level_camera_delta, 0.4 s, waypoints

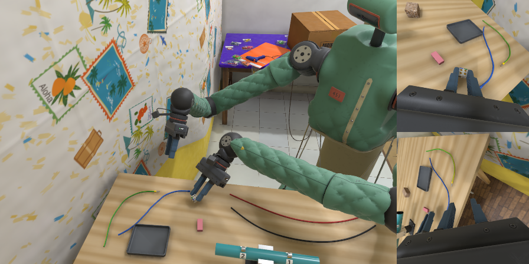R -138 750 782, -26 80 -54, -41 42 81, 36. L -38 792 617, -60 63 -50, -64 0 77, 19. Camera 1636, -3 64 77, 100 4 0

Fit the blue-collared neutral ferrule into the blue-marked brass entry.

R514517446518516476500 L519505528501537500481
